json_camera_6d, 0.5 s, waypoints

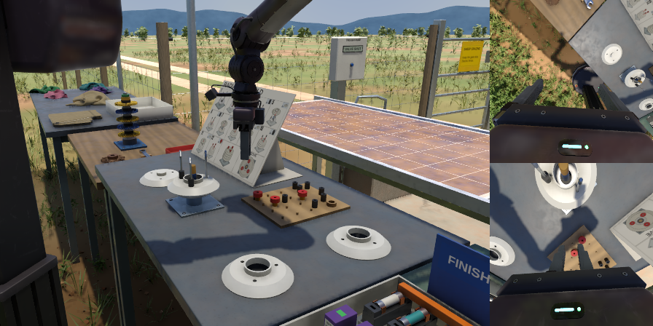R 2 -25 993, 0 95 31, 13 -31 94, 24. L -526 -389 1159, 0 95 31, 94 10 -32, 110. Base. Camera 440, 0 -95 -32
{"right": {"position": [0.002, -0.025, 0.993], "rotation": [-0.991, -0.045, 0.123, 0.131, -0.308, 0.942], "gripper": 0.024}, "left": {"position": [-0.526, -0.389, 1.159], "rotation": [0.339, -0.297, 0.893, 0.941, 0.104, -0.322], "gripper": 0.110}, "base": [0.000, 0.000, 0.000]}

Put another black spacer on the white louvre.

{"right": {"position": [0.099, 0.042, 1.031], "rotation": [-0.988, 0.053, -0.148, -0.157, -0.315, 0.936], "gripper": 0.024}, "left": {"position": [-0.526, -0.389, 1.159], "rotation": [0.339, -0.297, 0.893, 0.941, 0.104, -0.322], "gripper": 0.110}, "base": [0.000, 0.000, 0.000]}
